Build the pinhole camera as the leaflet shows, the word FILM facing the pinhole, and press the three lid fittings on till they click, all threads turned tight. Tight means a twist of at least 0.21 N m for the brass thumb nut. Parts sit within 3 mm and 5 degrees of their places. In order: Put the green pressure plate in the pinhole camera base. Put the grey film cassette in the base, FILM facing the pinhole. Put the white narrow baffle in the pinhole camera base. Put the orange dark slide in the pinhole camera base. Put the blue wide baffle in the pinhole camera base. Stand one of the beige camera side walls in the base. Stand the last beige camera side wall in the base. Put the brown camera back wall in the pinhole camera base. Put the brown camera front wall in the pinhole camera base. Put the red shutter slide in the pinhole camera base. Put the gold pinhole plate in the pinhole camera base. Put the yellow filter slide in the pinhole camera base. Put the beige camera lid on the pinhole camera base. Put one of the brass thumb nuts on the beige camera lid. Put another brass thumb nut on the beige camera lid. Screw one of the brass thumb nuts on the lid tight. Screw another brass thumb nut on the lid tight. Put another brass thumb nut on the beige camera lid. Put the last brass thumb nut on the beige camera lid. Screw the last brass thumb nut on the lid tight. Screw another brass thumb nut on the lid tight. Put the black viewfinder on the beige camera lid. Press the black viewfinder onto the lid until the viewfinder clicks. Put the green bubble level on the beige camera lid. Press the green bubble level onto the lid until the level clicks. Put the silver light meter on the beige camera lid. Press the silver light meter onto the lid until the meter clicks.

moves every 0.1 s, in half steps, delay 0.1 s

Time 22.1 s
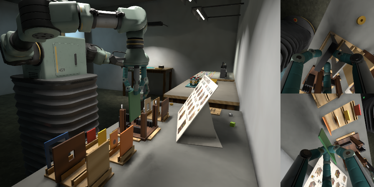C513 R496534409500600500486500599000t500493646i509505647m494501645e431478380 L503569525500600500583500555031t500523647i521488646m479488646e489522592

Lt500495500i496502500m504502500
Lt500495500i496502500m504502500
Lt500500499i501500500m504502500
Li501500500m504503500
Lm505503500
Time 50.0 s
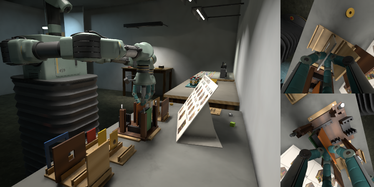C513 R503559460498600502490498600000t500493645i509505646m494502645e453496410 L514569519500600500583500556000t500507646i509495647m495498646e495515587

R497510500
R497510500
hold
R496502498
hold
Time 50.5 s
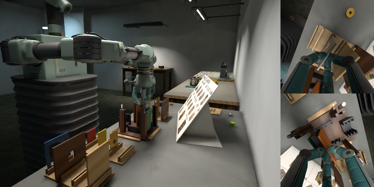C513 R503561460497600501490498600000t500493645i509505646m494502645e454497410 L514569519500600500583500556000t500507646i509495647m495498646e495515587

hold
hold
R497502500500502500500
R499508499t500514492i479488486m519490487
R499510499t500505497i492496496m507496496
Rt500499500i501500500m499500500
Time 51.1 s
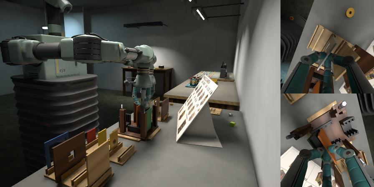C513 R503562460497600501491498600000t500493645i509505646m494502645e454497410 L514569519501600500583500556000t500507646i509495647m495498646e495515587

R496500498t500498500i502501500m498501500
Rt500497500i502501500m498502500
Rt500496499i503502499m497502499
Rt500493500i506504499m492506500
Rt500493501i505503500
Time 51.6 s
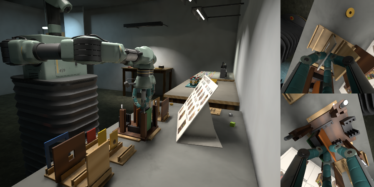C513 R503563460497600501491498600007t500489646i512507647m492503646e454498410 L514569519500600500583500556000t500507646i509495647m495498646e495515587

Ri503502500m494505501
Rm497503501
Rt500499500
Rt500499500
hold
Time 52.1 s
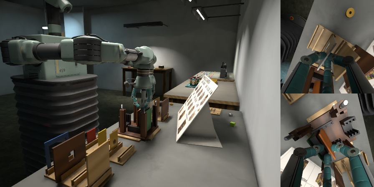C513 R503563460497600501491498600021t500482647i517510646m484509646e454498410 L514569519500600500583500556000t500507646i509495647m495498646e495515587

hold
hold
R497482500 L497478500
R493464496t500498500i502501500m498501500 L497458497
R478450477 L499430482
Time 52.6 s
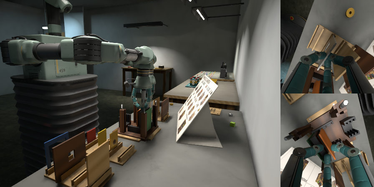C513 R503563460497600501491498600022t500481647i517510646m484509646e454498410 L514568519500600500583500556000t500507646i509495647m495498646e495515587

R455448452 L500410462
R428458423 L498398433
R407472398500500497500 L493394411501500501500
R395486385 L484398395
R389494382 L473406386
